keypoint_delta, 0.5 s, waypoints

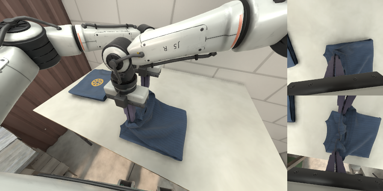R -52 349 212, 0 100 -1, 94 0 -35, 4. L 8 351 373, 0 100 0, 94 0 -35, 4. Base. Head 8 46. Camera 502, 0 72 70, 100 0 0

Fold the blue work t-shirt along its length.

R469559512503500499495500502 L469558512504501498496501501 B500500500 E500500
